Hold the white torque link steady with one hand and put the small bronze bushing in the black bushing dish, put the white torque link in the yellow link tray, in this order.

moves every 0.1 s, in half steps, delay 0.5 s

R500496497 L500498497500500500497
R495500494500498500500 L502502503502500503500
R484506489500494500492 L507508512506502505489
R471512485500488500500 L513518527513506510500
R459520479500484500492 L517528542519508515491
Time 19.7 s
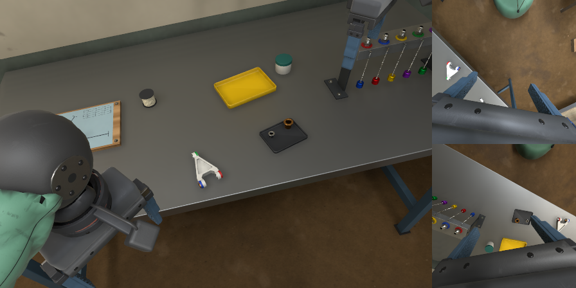C552 R564601384500600500436500423110e684542344 L457603286500600500437500423110e413568168

R445526474500480500500 L523536556523508520500
R435532471501474502492 L527540565527510522490
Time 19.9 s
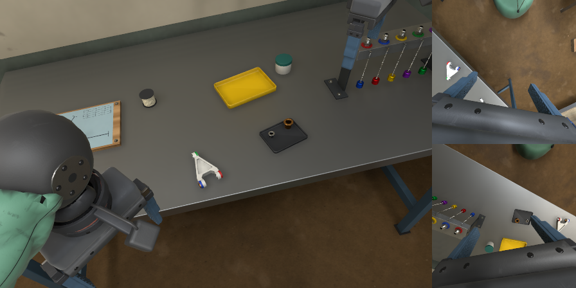C552 R563601384500600500437500423110e684541344 L457604286499600501437500423107e413568169

R427536468501470502500 L530544568528512524500e505514546
R423538466500470500491 L531544570531512524491
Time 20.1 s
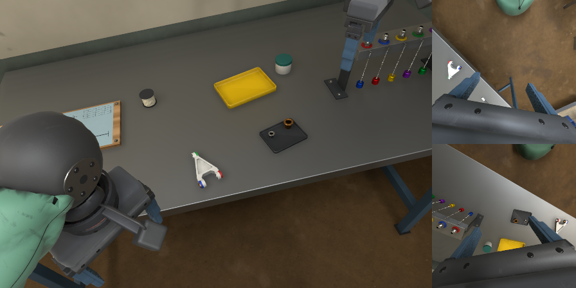C552 R560603383500600500440500420102e681540345 L458605289496600505435501424099e413568170

R422538464500470500500 L531540570531512524500
R422538464501470502492 L531540570530512522490
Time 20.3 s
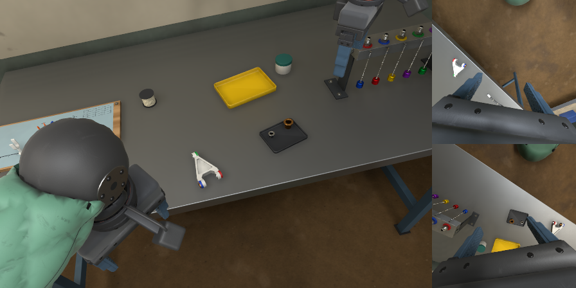C552 R556605381501600500444500417094e679539345 L460608293491599511433502425090e413569172

R422538464500470503500 L532542568529512525500e512528561
R423538466500470503492 L534542570529510525490e512524559
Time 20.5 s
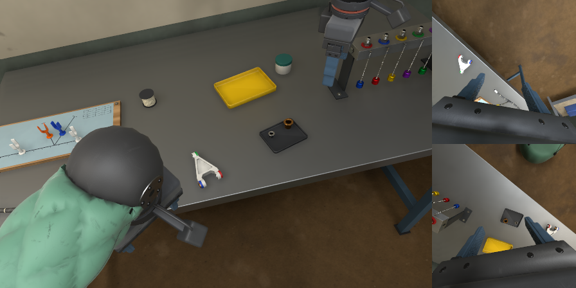C552 R549609378500600500453500412086e673537347 L463613301484597521430504428080e414570176

R423538466500470503500 L534540570531510524500
R423538466501472502492 L532538568531512524491
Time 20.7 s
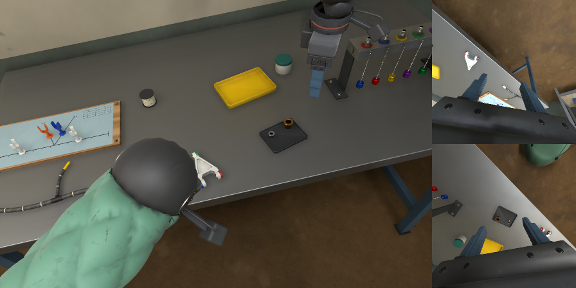C552 R539615374501600500465500406077e660533350 L467619310475591534426505433071e415572183

R420538465500470500500 L534542570531512524500
R420538465500470500491 L534546570531512524491e520552568
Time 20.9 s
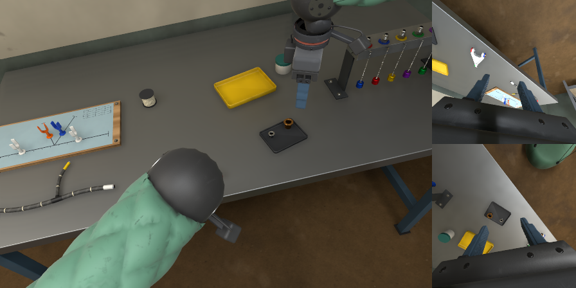C552 R530619371501600500476500403069e652532352 L470624318469584544423505437061e416574189

R423538466500470503500 L535554569529512525500e524556570
R424536467500472503492e411538525 L537560568528510524500e525566569
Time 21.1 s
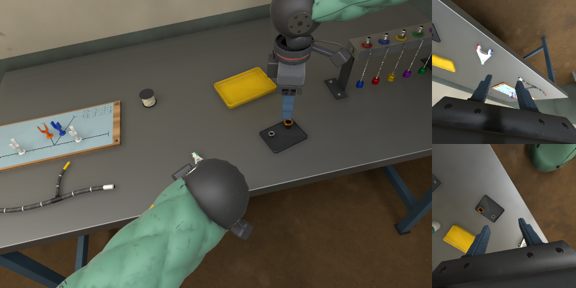C552 R522624368500600500487500401061e643531354 L473629326464576554420505440051e418576195

R426538466501472502500e413554531 L531570557522508516500e523574560
R424538467501470502492 L520574540513504510500e521566547
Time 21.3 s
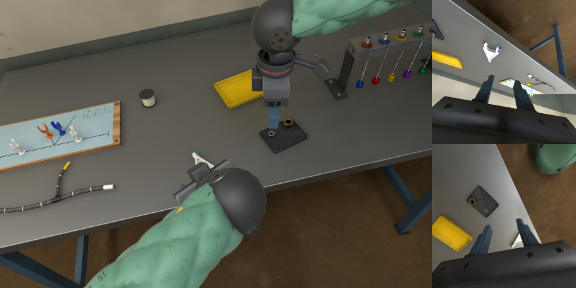C552 R516627365501600500495500400053e638531355 L476632332461569561418504443042e419579198

R423540466500470500500e399532509 L513564520506502505500
R423538466500472500494 L506542508
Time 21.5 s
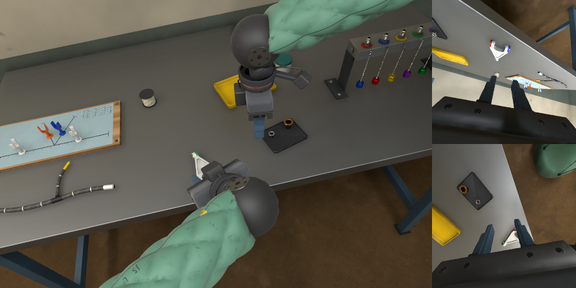C552 R505633361501600500509500400044e624531356 L480639341458556572415502448033e422586209

R422536464501474502500 L504518502
R429546466501476502500
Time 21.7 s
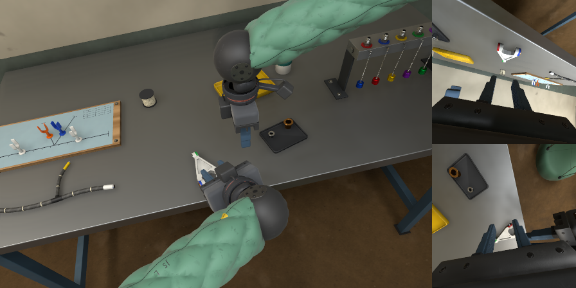C552 R497637358501600500519500402036e616536359 L484647348456547577413501450033e424592215

R437540473500480503500
R450538481500488503500e436558511
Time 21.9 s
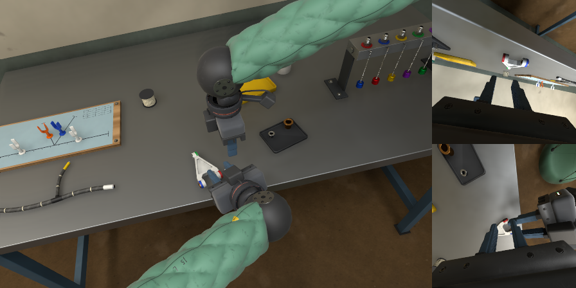C552 R489642355501600500530500405028e606539360 L485655351456544578413500451033e426598218

R468532484500494500500e456564518
R480522487500498500497e467554516 L502496499
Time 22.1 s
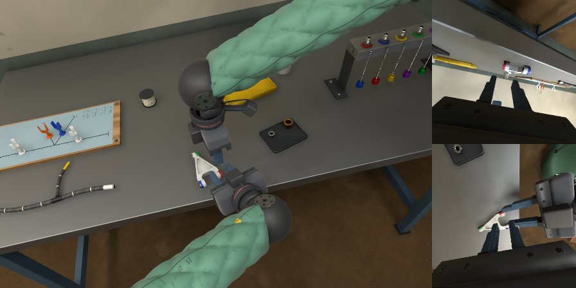C552 R482645352501600500537500407022e601539360 L485657351456544579413500451033e426598219

R488510491e477534510
R496502495501500502497
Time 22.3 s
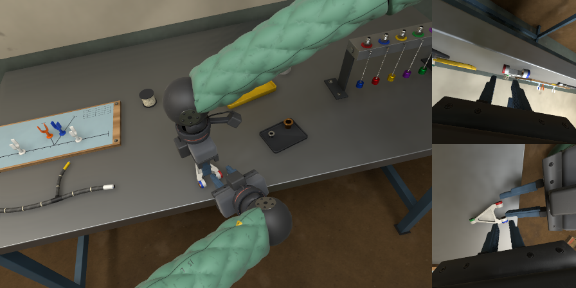C552 R475650349501600500545500411022e592541359 L486658351456544579413500451033e427600220

hold
R500496497
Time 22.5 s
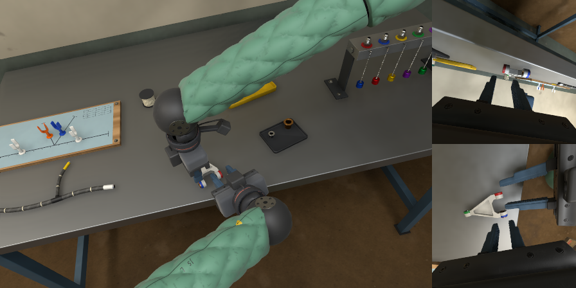C552 R470654347500600500548500412022e586545360 L486658351456544579413500451033e427600220

hold
L499498498
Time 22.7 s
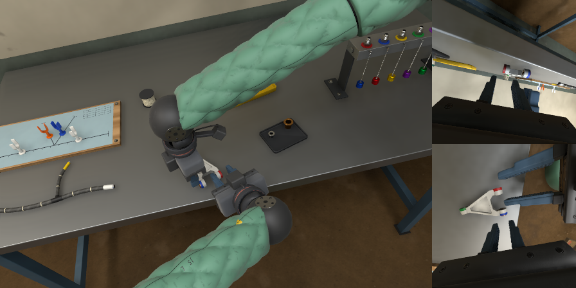C552 R468657346500600500549500413019e584551362 L486658352456544578413500451033e427600220

hold
hold
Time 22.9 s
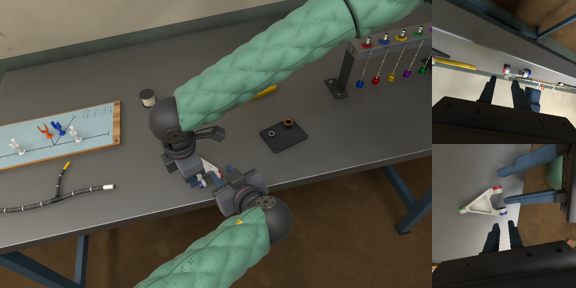C552 R468657346500600500549500413019e584551362 L486657352456544579413500451033e427600220

hold
hold
L502496496
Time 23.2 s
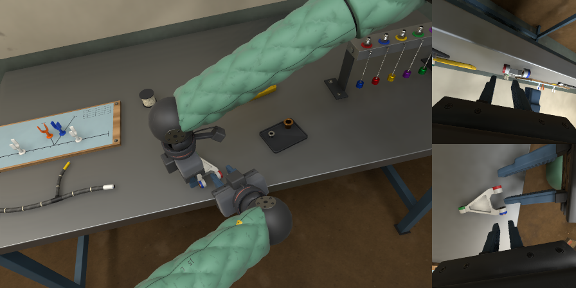C552 R468657346500600500549500413019e584551362 L486657352456544579413500451033e427600220

R501494494 L501494494
R501492494 L501492494
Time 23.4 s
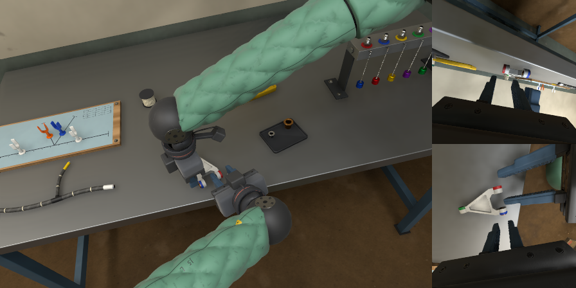C552 R468657346500600500549500413019e584551362 L485658352456544579413500451033e427600220

hold
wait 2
R500512497500500500504 L496506505
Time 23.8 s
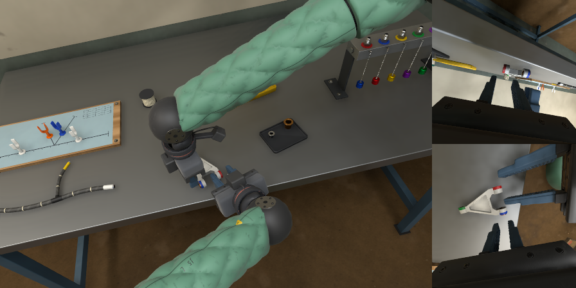C552 R468657346500600500549500413019e584551362 L486657351456544579413500451033e427600220

R502526496 L493514513
R503534498 L489522519
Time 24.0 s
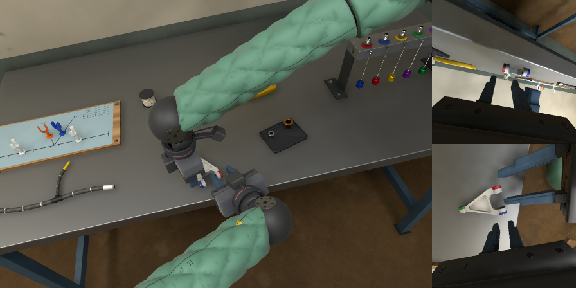C552 R468656346500600500549500413019e584550362 L486657351456544579413500451033e426599219

R502532499e482536509 L489524516
R500526497e484536509 L494522509
R502520496e485530507 L500516503
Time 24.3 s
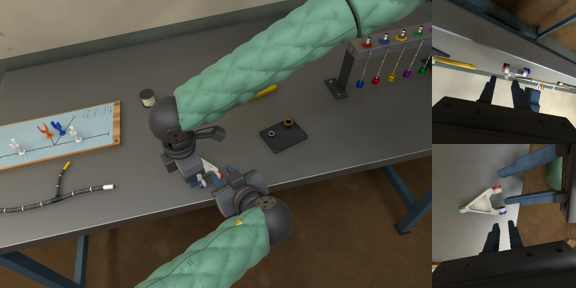C552 R468657346500600500549500413019e583551362 L486657351456544579413500451033e427600220

R502508496 L500506497
hold
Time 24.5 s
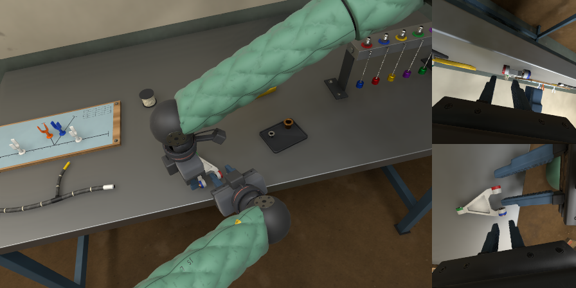C552 R468659346500600500549500413023e583552362 L485659353456544578413500451033e427601220

hold
L502498499500500500467
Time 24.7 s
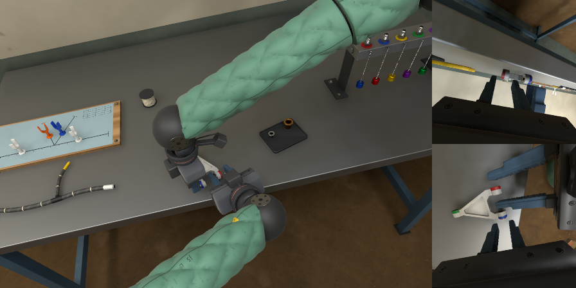C552 R468663346500600500549500413023e582554363 L483662355456544578413500451033e427603221

L502498499
hold
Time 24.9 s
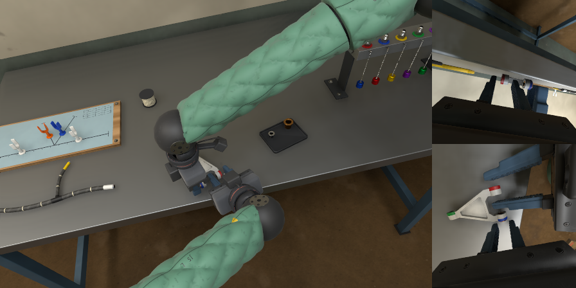C552 R468666346500600500549500413023e582556364 L483664356456544578413500451033e428605221

hold
hold
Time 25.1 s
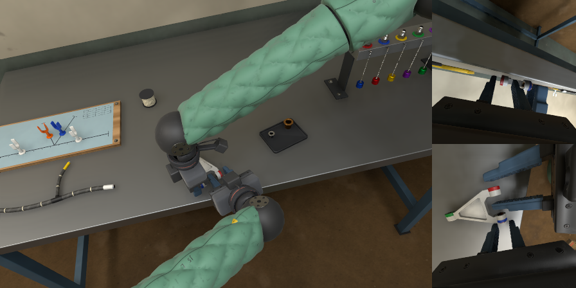C552 R468666346500600500549500413023e582556363 L483664355456544579413500451033e427605221

hold
hold
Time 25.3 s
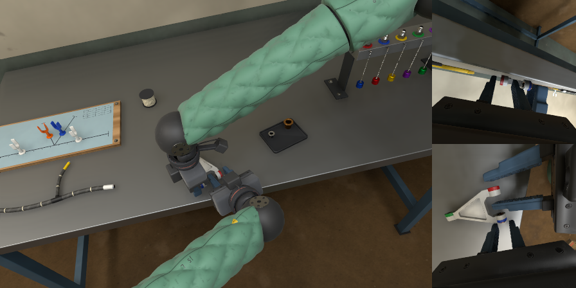C552 R468666346500600500549500413023e582556364 L483664356456544579413500451032e428605221

hold
R502496499500500500497
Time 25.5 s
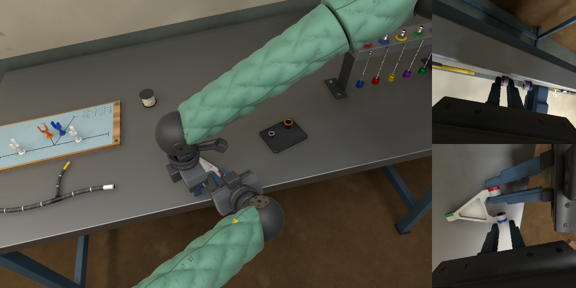C552 R468667346500600500549500413023e582556364 L483664356456544578413500451014e428605221

R503496500
R506496501
R506496501
R506496501
hold
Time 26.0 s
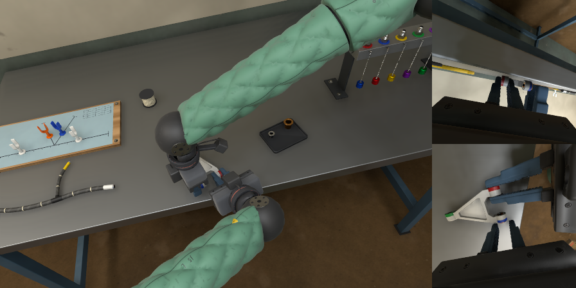C552 R468666346500600500549500413023e582556364 L483664356456544578413500451014e428605221

R502498499500500500494
hold
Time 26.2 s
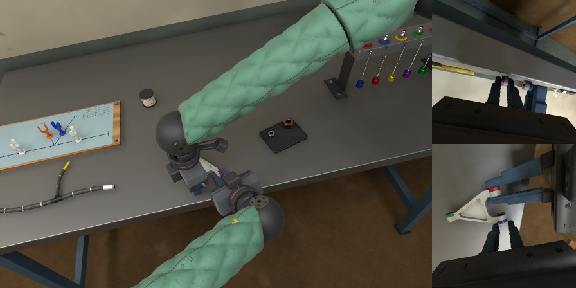C552 R469666346500600500549500413020e583556364 L483664356456544578413500451014e428605221

R500498497500500500494
hold
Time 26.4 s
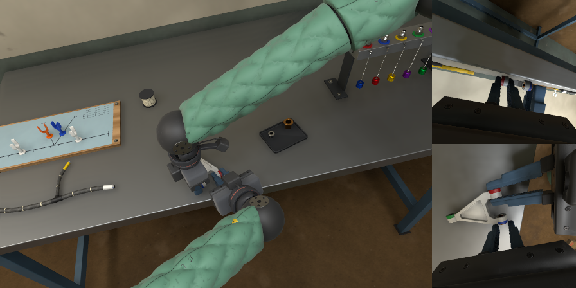C552 R469666346500600500549500413020e583556364 L483664356456544578413500451014e428605221

hold
hold
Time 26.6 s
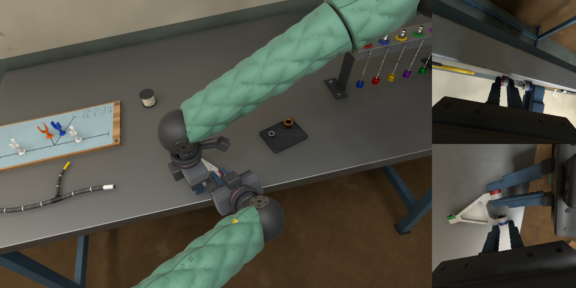C552 R469666346500600500549500413016e583556364 L483664356456544579413500451014e428605221

R496498495
R492498493
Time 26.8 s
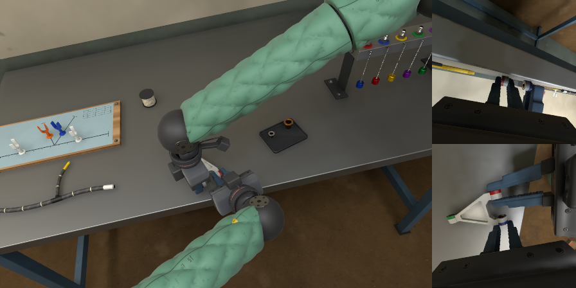C552 R469666347500600500549500413016e583556364 L483664356456544579413500451014e428605221

R490498490
R488496491e480524503
R488496491e481528505
R490498493e482532506
R490496490e481528505
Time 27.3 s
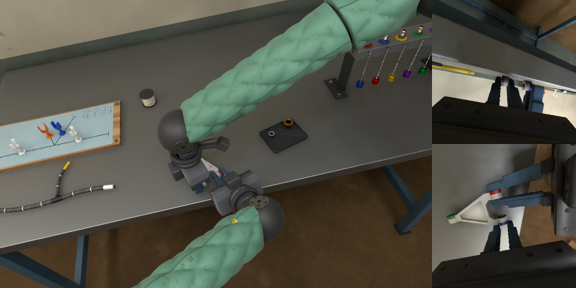C552 R469666346500600500549500413016e582556364 L483664356456544579413500451014e427605221

R491496492e484528505
hold
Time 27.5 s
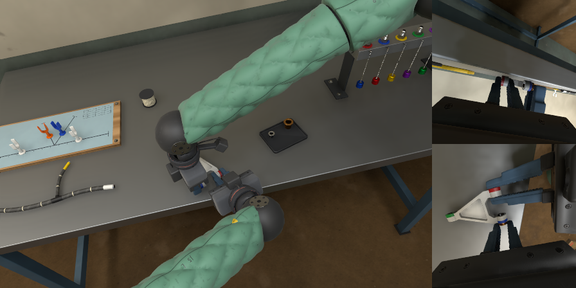C552 R468666346500600500549500413016e581557364 L483664356456544578413500451014e428605221

hold
R500496497
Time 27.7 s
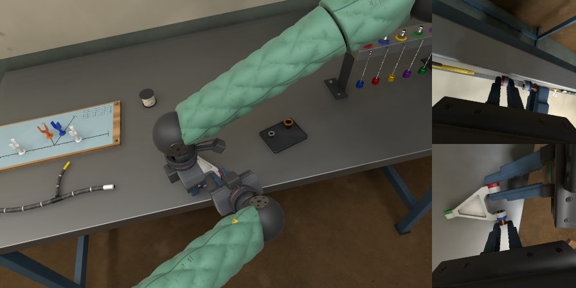C552 R467666345500600500549500413016e581559364 L483664356456544578413500451014e428605221

hold
R500494497
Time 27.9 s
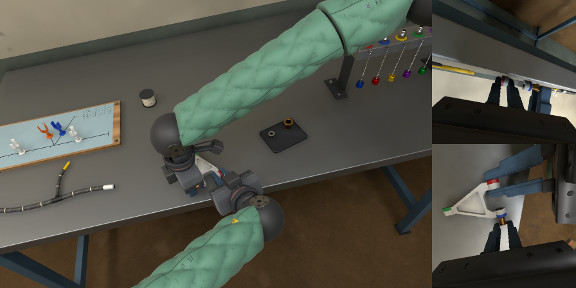C552 R465666344500600500549500413016e580560365 L483664356456544578413500451014e428605221

R500482497
R502464499
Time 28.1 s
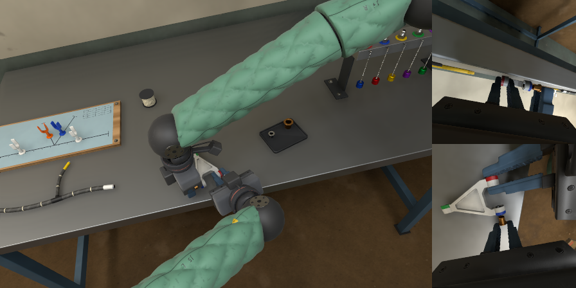C552 R465666344500600500549500413016e580561365 L483664356456544578413500451014e428605221

R510442503
R526432511
R555452529500500503500
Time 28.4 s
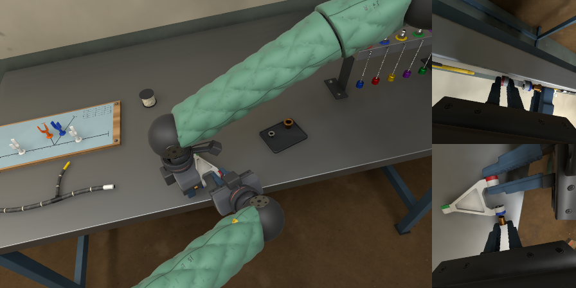C552 R465666344500600500549500413016e580561365 L483664356456544578413500451014e428605221

R584482547498500504500e586520527
R597498557498500504500e599532530
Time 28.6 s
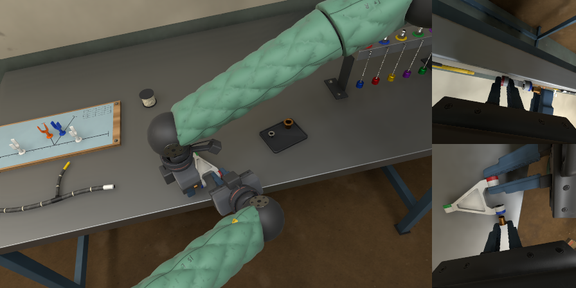C552 R465663344500600500549500413016e581559364 L483664356456544578413500451014e428605221

R597502557498500504500e592512518
R594502554498500504500e584498508
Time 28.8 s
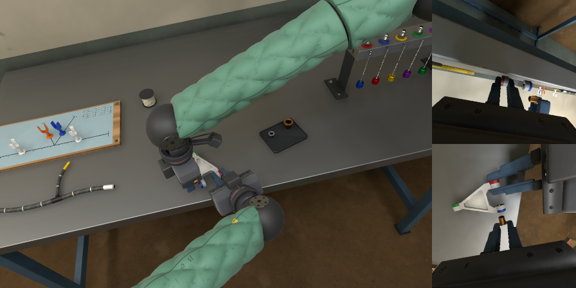C552 R466658345500600500549500413016e583557364 L483664356456544578413500451014e428605221

R594502554497500502500e584490501
R596502553497500502500e582494498 L499496496
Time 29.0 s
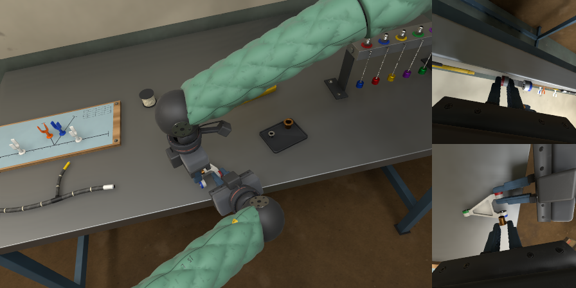C552 R473654349498600500549500413016e590555365 L483664355456544579413500451014e428605221

R594502554498500504500
R598506556498500504500
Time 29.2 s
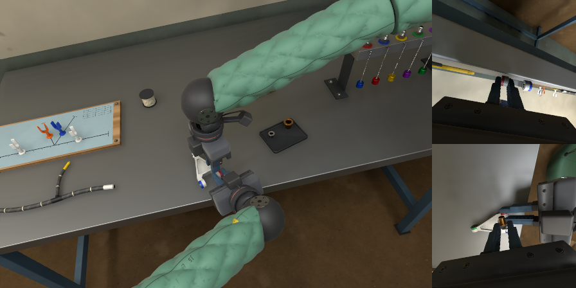C552 R486655357496600498549500413016e608557369 L483664356456544578413500451014e427605221

R595508555498500504500
R586504550
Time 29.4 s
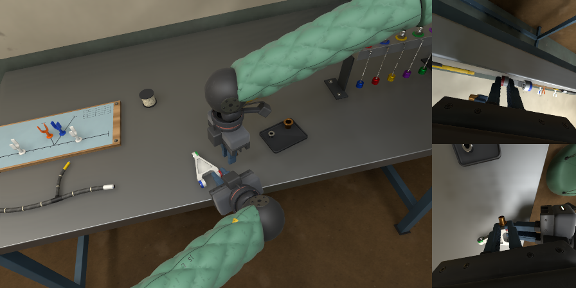C552 R496656363495600497549500413016e619556369 L483664356456544578413500451014e427605221

R574502541498500501500
R555500529498500501500
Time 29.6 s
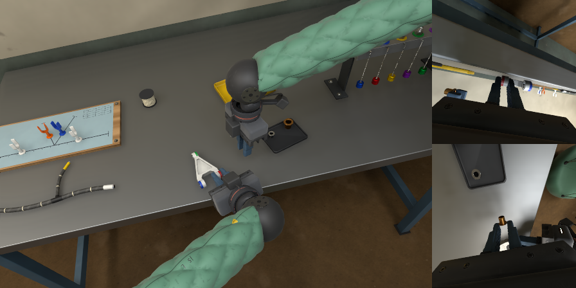C552 R506656369493600496549500413016e630556369 L483664355456544579413500451014e427605221

R536500518
R516498508
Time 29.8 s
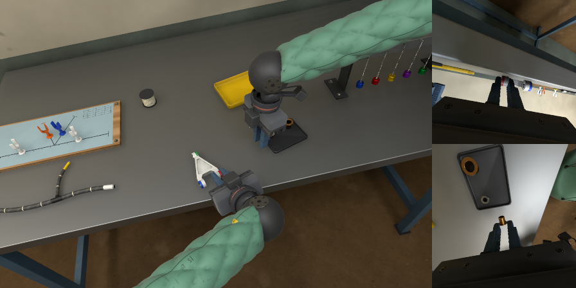C552 R517657375491599495549500413016e642560369 L483664356456544578413500451014e427605221

hold
L500496497
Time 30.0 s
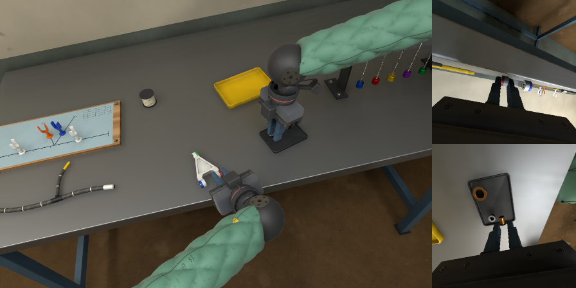C552 R525658380490599494549500413016e651564368 L483664356456544578413500451014e427605221

hold
R500498497
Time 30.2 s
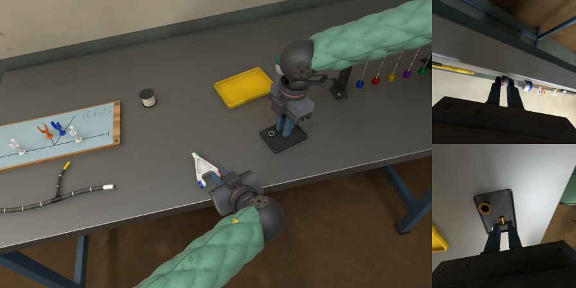C552 R529658382490599494549500413016e655566368 L483664355456544578413500451014e427605221

R502506499
R502514499 L500496497
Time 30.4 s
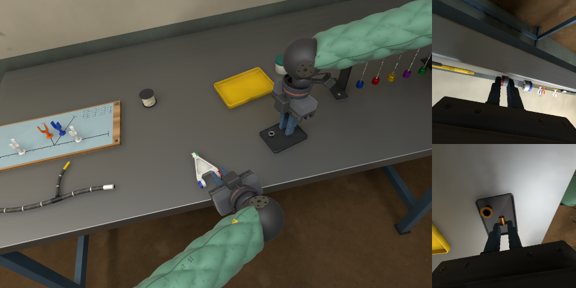C552 R530658383490599494549500413016e656567367 L483664356456544578413500451014e427605221

R502522499
R500524497
R500520497
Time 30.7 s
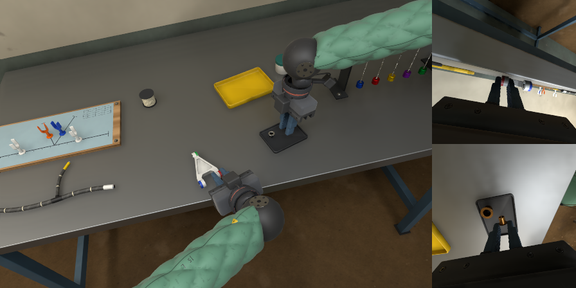C552 R530658383490599494549500413016e656567367 L483664356456544578413500451014e427605221

R500512497501500502500
hold
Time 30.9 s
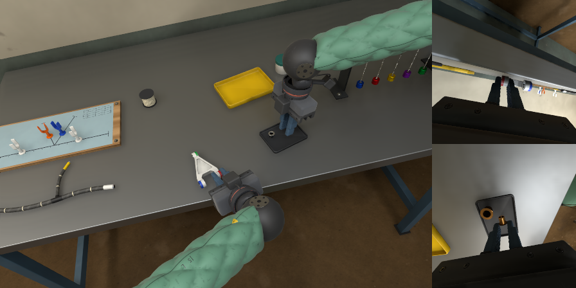C552 R530660383490599494549500413016e655567368 L483664355456544578413500451014e427605221

hold
hold
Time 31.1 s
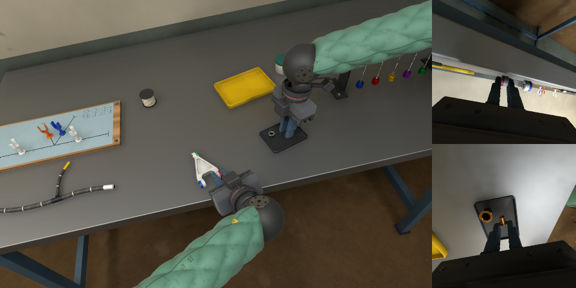C552 R530663383490599494549500413016e655568368 L483664356456544578413500451014e427605221

R500496497500500500510
R500496497500500500507
